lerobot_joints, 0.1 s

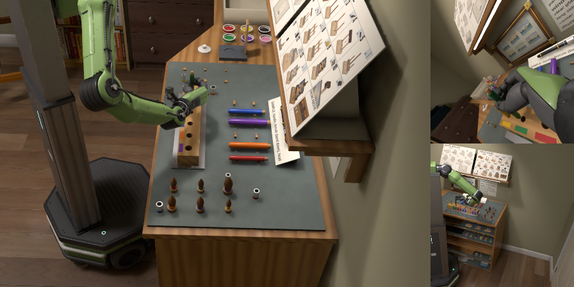R joints -43 49 98 38 118, 316 -273 976, 33 93 -18, 94 -33 0, 9, tips 15 34 125, 24 59 125, 7 58 126, -10 43 56. Torso joints 826. Base. Camera -360 -1404 1972, 41 59 -70, 84 -54 4
{"j1.pos": -43.0, "j2.pos": 49.3, "j3.pos": 97.6, "j4.pos": 37.6, "j5.pos": 117.7, "grip.pos": 10, "thumb_x.pos": 15.3, "thumb_y.pos": 34.2, "thumb_z.pos": 124.6, "index_x.pos": 24.1, "index_y.pos": 58.6, "index_z.pos": 125.4, "middle_x.pos": 6.8, "middle_y.pos": 58.0, "middle_z.pos": 125.6, "ring_x.pos": -10.1, "ring_y.pos": 43.4, "ring_z.pos": 55.8, "t1.pos": 825.7, "forward.pos": 0.0, "left.pos": 0.0, "turn_left.pos": 0.0}

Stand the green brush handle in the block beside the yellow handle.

{"j1.pos": -43.4, "j2.pos": 49.2, "j3.pos": 98.0, "j4.pos": 36.1, "j5.pos": 116.2, "grip.pos": 0, "thumb_x.pos": 16.8, "thumb_y.pos": 52.1, "thumb_z.pos": 118.6, "index_x.pos": 22.2, "index_y.pos": 50.3, "index_z.pos": 122.5, "middle_x.pos": 5.9, "middle_y.pos": 49.8, "middle_z.pos": 121.8, "ring_x.pos": -10.1, "ring_y.pos": 43.5, "ring_z.pos": 55.8, "t1.pos": 825.7, "forward.pos": 0.0, "left.pos": 0.0, "turn_left.pos": 0.0}
